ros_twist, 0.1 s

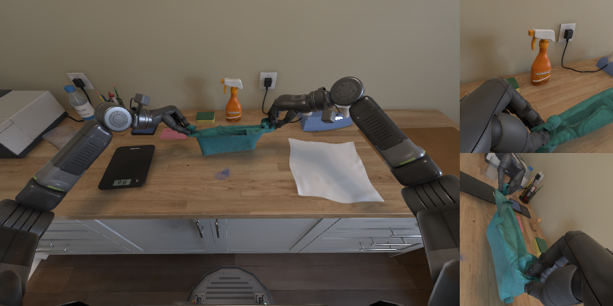R 538 -150 1107, 14 28 -95, 44 84 32, 0, tips 15 38 125, 23 51 126, 4 48 126, -13 47 122, -27 49 110. L 538 146 1089, -1 -67 -74, -98 14 -11, 1, tips 15 -35 125, 17 -52 126, 5 -50 126, -12 -47 122, -28 -49 109. Base. Head 0 48. Camera 72 0 1480, 67 0 -74, 0 -100 0

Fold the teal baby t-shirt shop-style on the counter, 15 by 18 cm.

right_twist: {linear: {x: 0.082, y: 0.002, z: 0.071}, angular: {x: 0.08, y: -0.06, z: -0.16}}
right_gripper: {position: 0.001}
right_thumb: {thumb_x: 0.000, thumb_y: 0.000, thumb_z: 0.000}
right_index: {index_x: 0.000, index_y: 0.000, index_z: 0.000}
right_middle: {middle_x: 0.000, middle_y: 0.000, middle_z: 0.000}
right_ring: {ring_x: 0.000, ring_y: 0.000, ring_z: 0.000}
right_little: {little_x: 0.000, little_y: 0.000, little_z: 0.000}
left_twist: {linear: {x: 0.076, y: -0.005, z: 0.062}, angular: {x: -0.01, y: -0.09, z: -0.01}}
left_gripper: {position: 0.000}
left_thumb: {thumb_x: 0.000, thumb_y: 0.000, thumb_z: 0.000}
left_index: {index_x: 0.000, index_y: 0.000, index_z: 0.000}
left_middle: {middle_x: 0.000, middle_y: 0.000, middle_z: 0.000}
left_ring: {ring_x: 0.000, ring_y: 0.000, ring_z: 0.000}
left_little: {little_x: 0.000, little_y: 0.000, little_z: 0.000}
cmd_vel: {linear: {x: 0.000, y: 0.000}, angular: {z: 0.00}}
head: {pan: 0.00, tilt: 0.00}
